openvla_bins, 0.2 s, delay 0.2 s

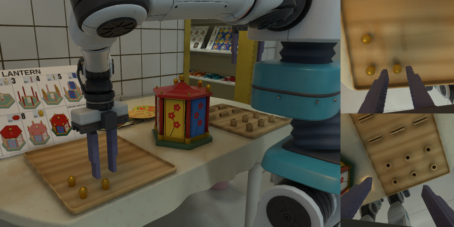R 316 -220 1121, -1 96 28, 98 -5 19, 100. L -166 142 684, -1 96 29, 70 -20 69, 36. Base. Camera 391, 1 -96 -28

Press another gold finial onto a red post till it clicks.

128 128 128 128 128 128 198 128 136 130 128 128 128 71 128 128 128
